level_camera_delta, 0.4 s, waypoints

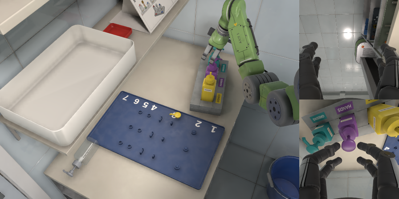R 212 829 922, -22 97 13, -52 0 -86, 34, tips 19 -26 147, 18 25 146, -18 25 146, -18 -25 146. L -259 829 109, 0 100 0, 51 0 86, 126, tips 18 74 147, 18 -74 147, -18 -74 147, -18 74 147. Base. Camera 1873, -5 77 64, 100 7 0

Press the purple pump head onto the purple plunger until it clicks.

R501500499500500500491t500505500i500496500m500495500r500504500 L500500500500500500500 B500500500
